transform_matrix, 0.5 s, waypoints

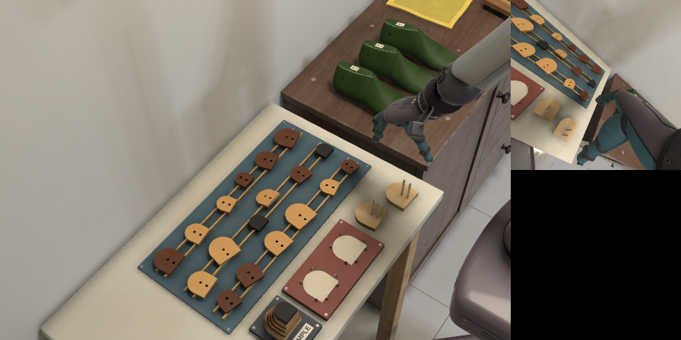R 394 -137 145, -14 -4 -99, 99 -3 -14, 96, tips 15 -12 123, 23 106 124, 6 106 125, -10 40 66, -21 39 60. Base. Camera 29 710 1211, 42 -46 -78, -79 -61 -6
matrix: 0.020 0.990 -0.140 0.394 0.999 -0.026 -0.038 -0.137 -0.041 -0.140 -0.989 0.145; gripper: 0.096; thumb: 0.015 -0.012 0.123; index: 0.023 0.106 0.124; middle: 0.006 0.106 0.125; ring: -0.010 0.040 0.066; little: -0.021 0.039 0.060
base: 0.000 0.000 0.000

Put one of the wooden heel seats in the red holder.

matrix: 0.066 0.997 -0.041 0.380 0.998 -0.066 -0.001 -0.126 -0.003 -0.041 -0.999 0.137
